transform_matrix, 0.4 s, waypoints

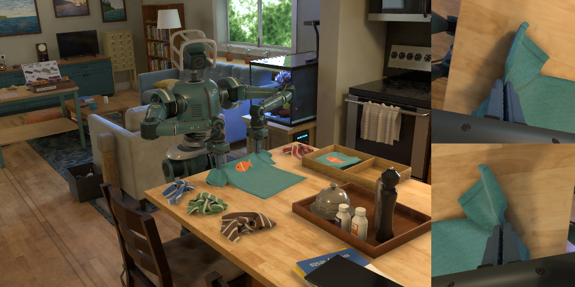R 414 -137 69, 2 0 -100, -99 -12 -2, 3. L 380 131 68, 3 -1 -100, 99 11 2, 3. Base. Camera 1938 -1211 843, -77 54 -33, 58 81 -5
right matrix: 0.123 -0.992 0.023 0.414 -0.992 -0.123 0.003 -0.137 0.000 -0.023 -1.000 0.069; gripper: 0.003
left matrix: -0.113 0.993 0.025 0.380 0.994 0.113 -0.012 0.131 -0.015 0.024 -1.000 0.068; gripper: 0.003
base: 0.000 0.000 0.000

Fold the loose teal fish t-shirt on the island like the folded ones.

right matrix: 0.082 -0.995 0.057 0.387 -0.997 -0.082 -0.004 -0.137 0.008 -0.056 -0.998 0.119; gripper: 0.001
left matrix: -0.071 0.996 0.063 0.364 0.997 0.071 -0.004 0.133 -0.009 0.063 -0.998 0.118; gripper: 0.001
